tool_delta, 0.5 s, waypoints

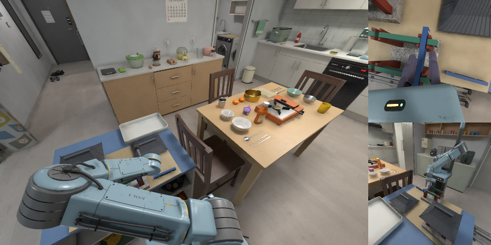R -247 655 422, -54 70 47, 65 -1 76, 27. Base. Camera 810, 0 65 76, 100 0 0

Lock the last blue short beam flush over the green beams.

R485532494530500471500 B500500500
